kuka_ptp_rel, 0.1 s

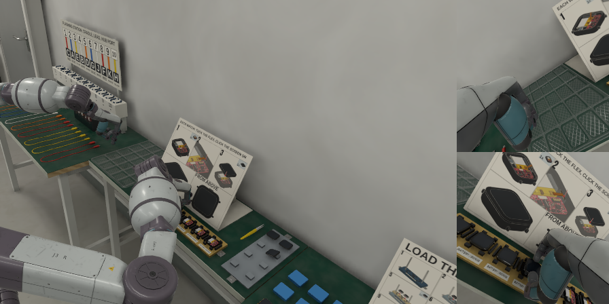R joints 108 39 -79 112 44 -78 62, 758 -47 32, -1 -3 -100, 98 19 -1, 14, tips 24 34 133, 26 81 135, 8 55 84. L joints 96 82 -59 123 58 -71 56, 668 431 117, 0 0 -100, -98 -21 0, 0, tips 30 -54 100, 26 -60 154, 8 -54 93. Torso joints 289. Base. Camera 303 -979 868, 51 71 -49, 83 -55 8

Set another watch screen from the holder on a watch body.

R: PTP_REL {A1 -0.12, A2 -0.02, A3 -0.05, A4 -0.04, A5 -0.14, A6 0.09, A7 0.03}
R: GRIP(11.4)
